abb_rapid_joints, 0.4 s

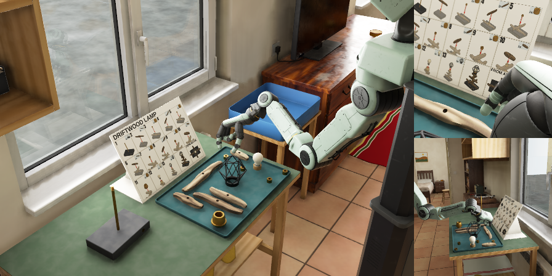R joints 6 27 80 41 -87 -19, 678 108 125, -24 42 -87, 88 47 -1, 28, tips 20 23 148, 19 89 150, 8 52 90, -14 48 80. Torso joints 663. Base. Camera -687 1049 1196, 72 -45 -53, -53 -85 0
MoveAbsJ [6.4,27.2,80.0,41.0,-87.3,-19.2], vmax, fine, tool0;
g_MoveTo 28.4;
Set_thumb [19.8,23.2,148.3];
Set_index [19.5,89.2,150.0];
Set_middle [7.9,52.2,89.9];
Set_ring [-13.6,48.4,79.8];
Set_torso [663.3];
Set_base [0.0,0.0,0.0];

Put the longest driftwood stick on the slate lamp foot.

MoveAbsJ [-0.1,32.3,64.7,42.2,-78.1,-24.2], vmax, fine, tool0;
g_MoveTo 28.3;
Set_thumb [19.7,23.4,148.3];
Set_index [20.1,89.4,150.1];
Set_middle [7.8,52.2,90.0];
Set_ring [-13.6,48.3,79.2];
